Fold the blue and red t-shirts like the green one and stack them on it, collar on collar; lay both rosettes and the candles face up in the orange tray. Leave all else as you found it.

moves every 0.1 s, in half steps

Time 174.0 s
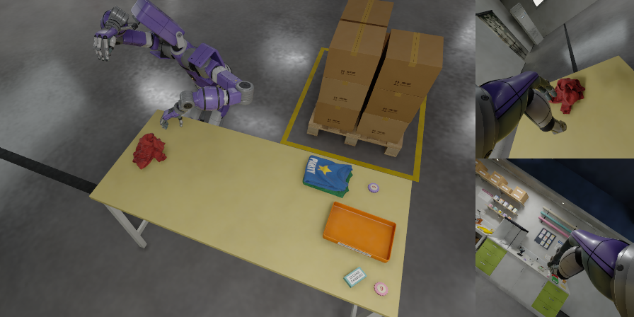C555 R347697522486571431486429431000t514542623i523549625m504550625r488551622e319727618 L395803522499600501600501496060t515491624i521416625m504416626r487415622e490768538

L480510469493464480500e446554461
L484510463495454486500e450564469
L490504459496452494500e461560482
L496502462498450498500e467556488
L502504464500450500500e472554494
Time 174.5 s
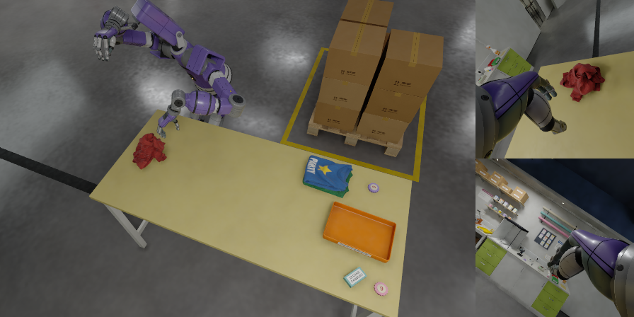C555 R347697522486571431486429431000t514542623i522549625m504550625r488551622e319727618 L392805513511599500594490534060t515491624i521416625m504416626r487415622e478782531

L506504466500454502500e476550499
L508504470502458504500e484544503
L509504479502466504500e488534503
L509502486502478502500e490520501
L504502492500488500500e496514502
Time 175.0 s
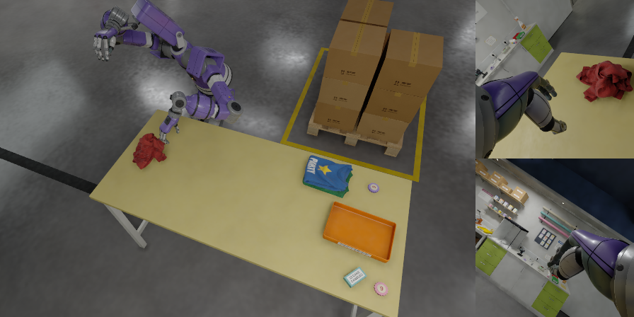C555 R347697522486571431486429431000t514542623i522549625m504550625r488551622e319727618 L394806506507600506577491563060t515491624i521416625m504416626r487415622e474792532

hold
hold
L500500500500500500500
Ri501503501
R500504500t501502499i502504501
R494520504506498498500t501499499i501505501m500501500r500501500
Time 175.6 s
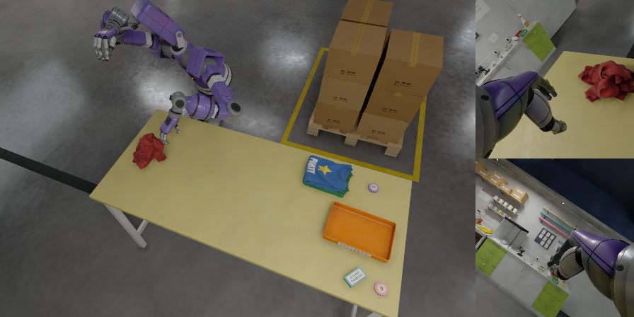C555 R347697522486571431486429431000t514542622i523550626m504550625r488551622e318727618 L395806506507600506575491565060t515491624i521416625m504416626r487415622e474793532

R486542505510498497500t501495500i500507501m500504500r500504500
R477566509516496497500t500491501i501511502m500507501r500507500
R471586510520494497500t500494502i501509501r500505500
R469592510522492495500t500494501i500511501m500506500r500506500e461540518
R467594510524494495500t501498501i499506499r500503500
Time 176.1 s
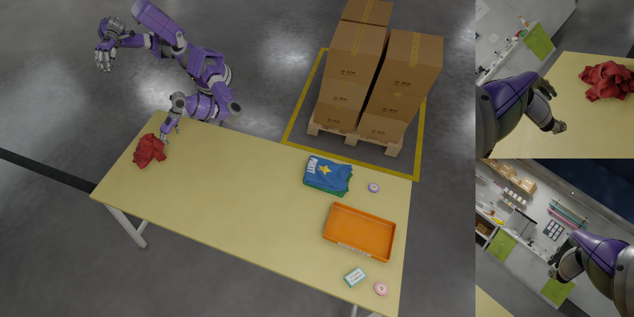C555 R342715525491580441488441421008t514533624i523556627m504557626r488558621e310736620 L395807506507600506575491565060t515491624i521416625m504416626r487415622e474793532

R469590510524494497500t501496500i499507499m500505499r500505500
R469594510524494497500t501499500i499505499m500502500r500502500
R469594510524492497500t500496500i500506499m500505500r500505500
R469592510524492497500
R469594510524494497500t500496500i500504499m500505500r500505500
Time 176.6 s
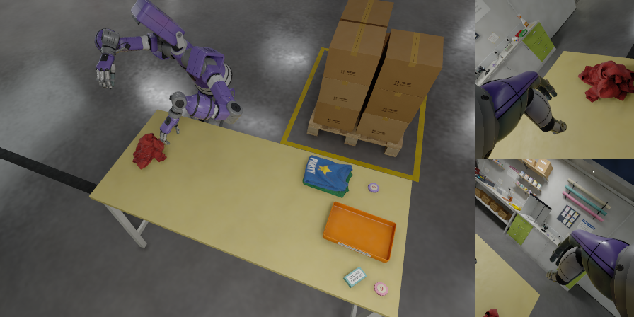C555 R334740528496591459492459409020t515529624i522565626m504564625r488565621e303747623 L395806506507600506575491565060t515491624i521416625m504416626r487415622e474793532

R471592510524494497500e481536515
R469594510524494497500t500496501i499503500m500504501r500504500e483534515
R469594510524494499500i499503500m500504500r500503500
R469592510522494499500t500496500i500504500m500504500r500504500
R469596510524494499500
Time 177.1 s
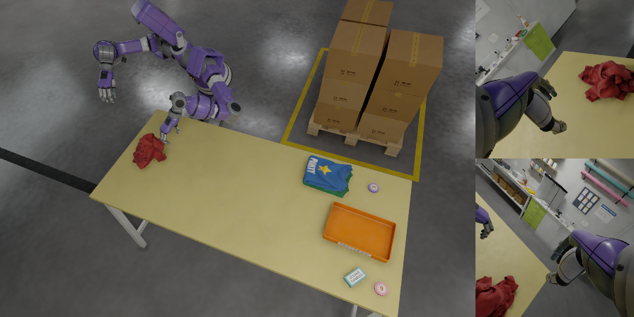C555 R326765532499598479496479402031t515524625i521570625m504570625r488570621e299757626 L395806506507600506575491565060t515491624i521416625m504416626r487415622e474793532

R471594510524494499500t500496500i500504500m500504500r500504500
R471594510524494499500
R469594510522494499500t500496500i500504500m500504500r500504500e496530502
R469592510522492501500e498530500
R471594510522492501500t501495500i500504500m500504500r500504500e500530498
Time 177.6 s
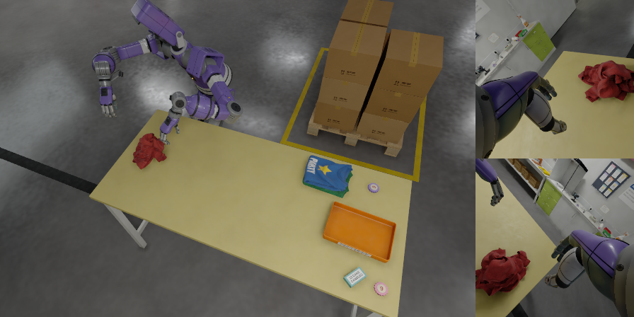C555 R318790535500600500502500400041t514519624i521575625m504575625r488576622e298767627 L395806506507600506575491565060t515491624i521416625m504416626r487415622e474793532

R473590508522494501500t501497500i500502500r500502500
R478576507518496501500t500497500i500503500m500503500r500503500 L500500500
R484552505514496501500t500498500
R492526504
hold
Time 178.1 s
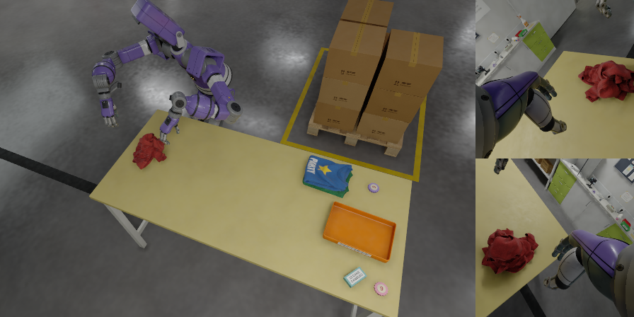C555 R313806538499599514507514401049t515515624i521579625m503579625r488579621e298772626 L394806506507600506575491565060t515491624i521416625m504416626r487415622e474793532

hold
hold
R498500502 L498500500
R496500504500502500500 L494500502500502500500 B500500502
R492500508 L490500501 B500500505
R489500511500504500500 L486500503500502500500 B500501507
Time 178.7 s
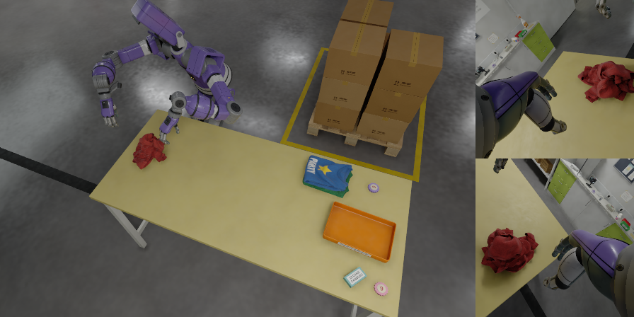C555 R313806538499599514506514401049t515515624i521579625m503579625r488579621e298773626 L394806506507600506576491565060t515491624i521416625m504416626r487415622e473793532

R485500515500504500500 L482500505500504500500 B500501509
R483500517500504500500 L478500505500506500500 B500501512
R479500521500506500500 L472500504500506500500 B500501514
R475500525500506500500 L468500506500506500500 B500501515
R472500526500506500500 L463500508500506500500 B500501517
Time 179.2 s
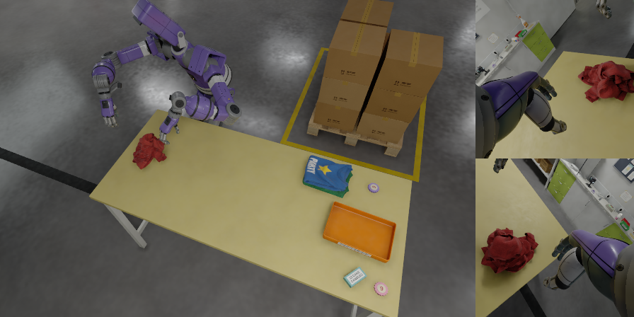C555 R313806538499599514506514401049t515515624i521579625m503579625r488579621e296773626 L394806506507600506576491565060t515491624i521416625m504416626r487415622e472796531

R470500530500508500500 L461500508500508500500 B500501519
R468500532500508500500 L457500510500508500500 B500502521
R466500534500510500500e484496535 L457500510500508500500 B500502522
R466500536500510500500e484496537 L453500509500510500500 B500502523
R464498536500510500500e484496541 L451500509500510500500 B500502523
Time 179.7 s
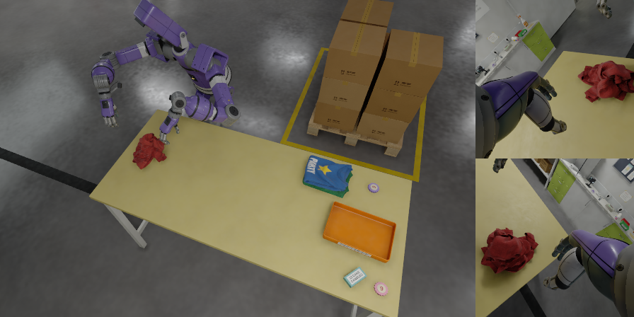C555 R313806538499599514506514401049t515515624i521579625m503579625r488579621e294773626 L394806506507600506576491565060t515491624i521416625m504416626r487415622e470798532

R460500538500510500500 L449500511500510500500 B500502524
R462500538502510500500 L451500511500510500500 B500502525
R462500540502510500500 L451500511500510502500 B500502525
R462500538500508500500 L451500511500510502500 B500502524
R462500538500508500500 L451500511500510500500 B500502524
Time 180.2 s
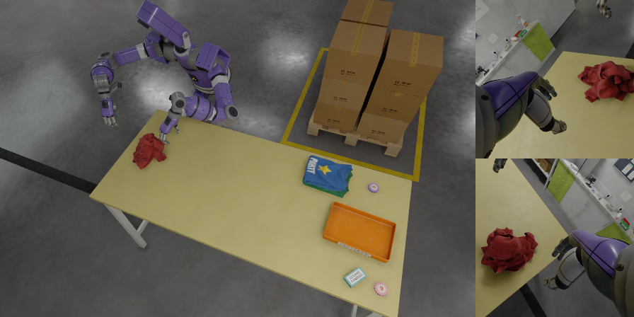C555 R313806538499599514506514401049t515515624i521579625m503579625r488579621e292773625 L394806506506600506576491564060t515491624i521416625m504416626r487415622e469799533

R464500538500510500500 L451500509500510500500 B500502524
R464500536500510500500 L451500509500508500500 B500501523
R466500534500510500500 L455500509498508500500 B500501522
R468500532500508500500 L457500510498508500500 B500502521
R470500530500508500500 L461500510500508500500 B500502520
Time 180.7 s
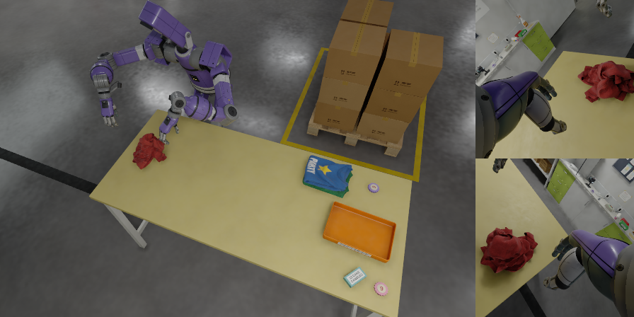C555 R312806538499599513506513401049t515515624i521579625m503579625r488579621e291774625 L394806506507600505576491565060t515491624i521416625m504416626r487415622e468799534

R472500526502506500500 L465500508500508502500 B500502518
R475500525502506500500 L468500506500508502500 B500501516
R477500523500506500500 L470500506500506500500 B500501514
R481500519e493490526 L476500505500504500500 B500501512
R485500515500504500500e495492520 L482500505500504500500 B500501510
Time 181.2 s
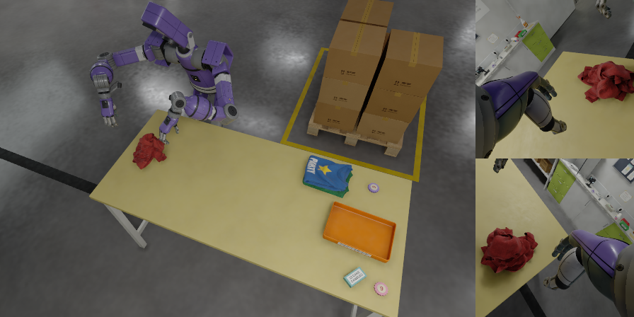C555 R312806538499599514506514401049t515515624i521579625m503579625r488579621e290773625 L394806506507600506576491565060t515491624i521416625m504416626r487415622e468799535

R489498511 L486500503 B500500508
R492500508 L490498501 B500500505
L494502502 B500500503
R498500502 L498500500
R502500500500502500500
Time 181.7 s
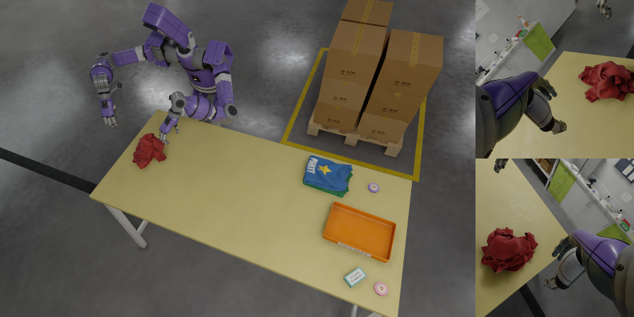C555 R313806538499599514507514401049t515515624i521579625m503579625r488579621e290773625 L394806506507600506575491565060t515491624i521416625m504416626r487415622e468799536

R500500500
hold
hold
hold
R509500486
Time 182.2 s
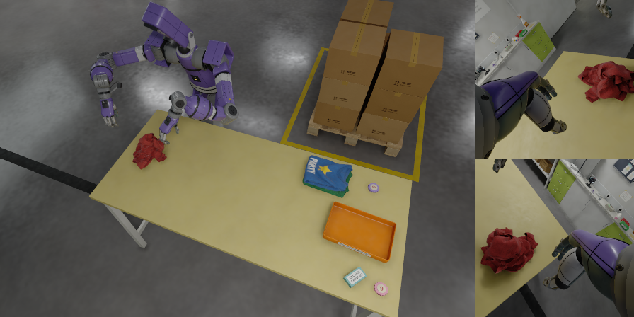C555 R313806538499599514506514401049t515515624i521579625m503579625r488579621e290773625 L394806506507600506575491565060t515491624i521416625m504416626r487415622e468799536

R518502471500502500500
R529504454502504500500
R535506442502506500500
R540510436502506500500
R540514438502506500500t500501500i500499500m501499500r500499500
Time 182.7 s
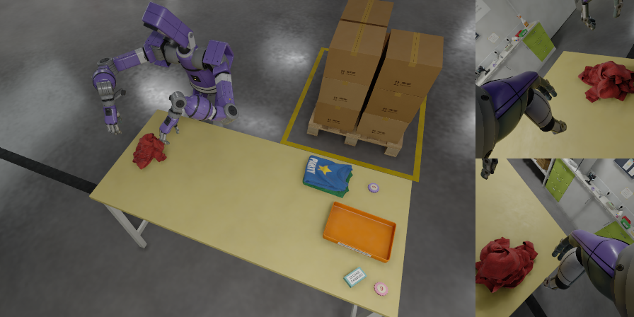C555 R321808524500599516502516401049t515515624i521579625m504579625r488579621e295774611 L394806506507600506575491565060t515491624i521416625m504416626r487415622e468799536

R540518436500506500500
R540522438500506500500
R539528442502506500500
R539534442502506500500t500501500r500499500e539504444
R537538446500506502500i500499500m500499500
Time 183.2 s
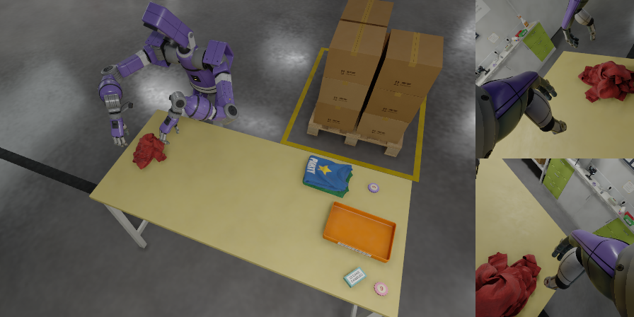C555 R331815509501598518496518402047t515516624i521578625m504578625r488578622e304775595 L394806506507600506575491565060t515491624i521416625m504416626r487415622e468799536

R535542452498508502500m499500500r500499500
R534552460500508500500t500505500i500497500m500499500r500499500
R534558464500508500500t500502500i500498500m500498500r500499500
R528564474498506500500t500504500i500497500r500499500
R523568481498506500500t500499500i500499500m499500500r500499500
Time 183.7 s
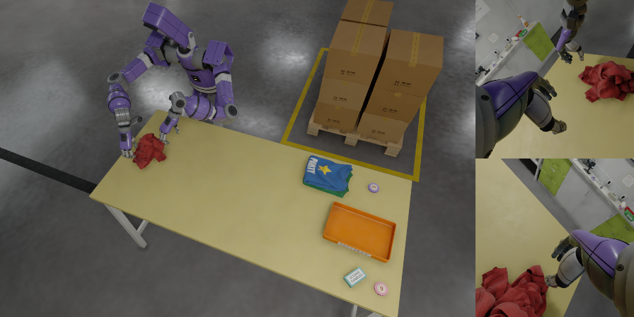C555 R339830499502598518490518402041t515519624i521575625m504576625r488577622e314781585 L394806506507600506575491565060t515491624i521416625m504416626r487415622e468799536

R517572487m500499500
R515572491498504500500i500501500
R510560495498504500500e510522499
R504544496
R502522498
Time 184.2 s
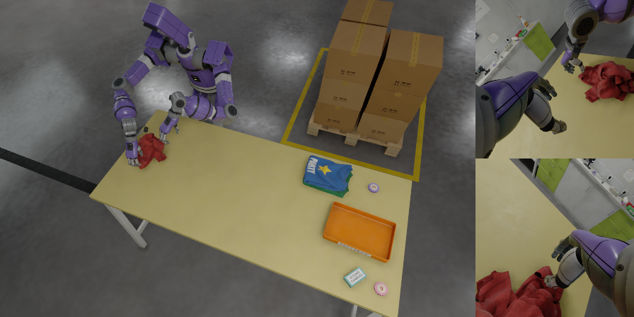C555 R342845497503598517487517402043t515518624i521576625m504575625r488577622e318788584 L394806506507600506575491565060t515491624i521416625m504416626r487415622e468799536

hold
hold
hold
R500514508
R499526514
R499522510
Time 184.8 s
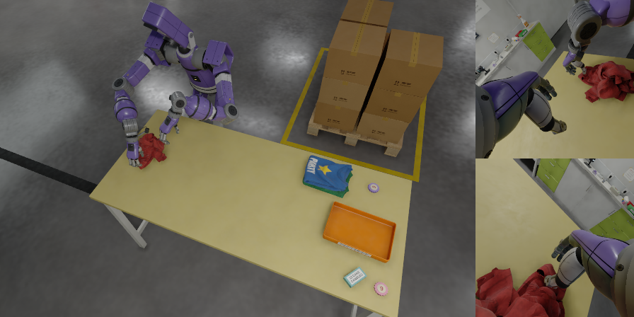C555 R342848499503598517487517402043t515518624i521576625m504575625r488577622e317790585 L394806506507600506575491565060t515491624i521416625m504416626r487415622e468799536

R500508504
hold
hold
R500504500
R500510500
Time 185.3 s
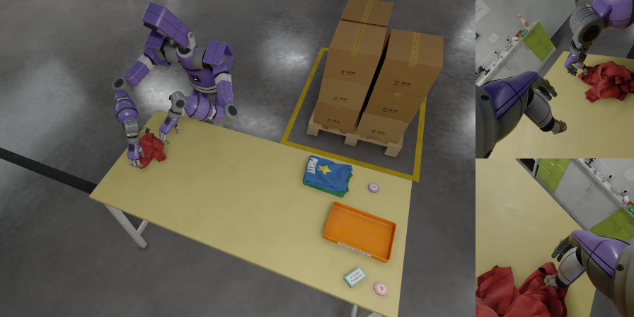C555 R342850499503599517487517402043t515518624i521576625m504575625r488577622e317791585 L394806506507600506575491565060t515491624i521416625m504416626r487415622e468799536

R500518500
R500522500
R500522500
R500524500
R500524500
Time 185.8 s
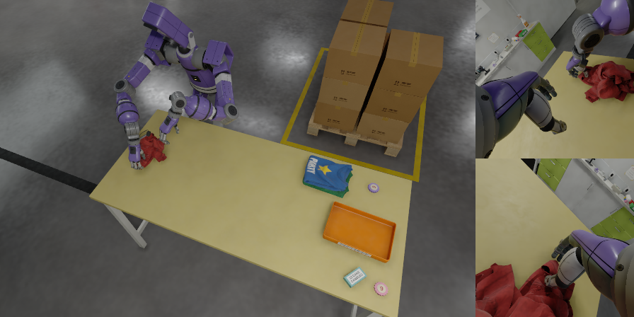C555 R342855500503598517487517402043t515518624i521576625m504575625r488577622e318793585 L394806506507600506575491565060t515491624i521416625m504416626r487415622e468799536

R500524500
R500518498
R500514500
hold
hold
